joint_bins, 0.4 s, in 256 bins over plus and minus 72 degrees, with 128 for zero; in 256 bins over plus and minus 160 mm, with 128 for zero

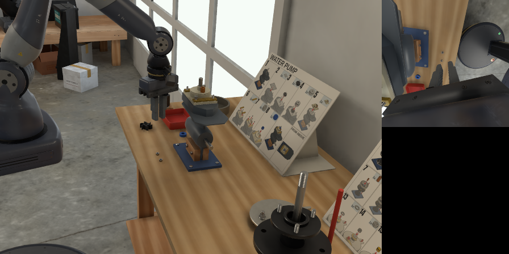R joints 22 31 98 0 51 57, 436 -153 166, 0 0 -100, -98 -20 1, 16. Torso joints 501. Base. Camera -101 -1210 700, 47 77 -43, 86 -51 4

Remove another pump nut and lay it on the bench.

130 131 94 129 160 214 37 128 128 128 128
